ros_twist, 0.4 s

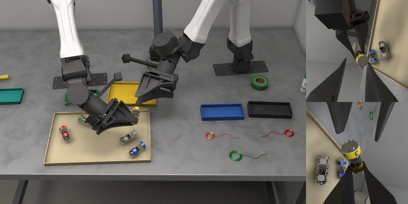R 364 -117 92, 42 74 -52, 25 46 85, 21. L 295 -95 118, 86 -44 -25, -26 4 -96, 39. Camera 1167 -111 955, -71 5 -70, 9 100 -2

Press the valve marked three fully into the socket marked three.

right_twist: {linear: {x: 0.011, y: -0.012, z: 0.009}, angular: {x: 0.27, y: 0.15, z: -0.17}}
right_gripper: {position: 0.011}
left_twist: {linear: {x: 0.006, y: -0.010, z: -0.006}, angular: {x: -0.07, y: -0.02, z: 0.01}}
left_gripper: {position: 0.039}
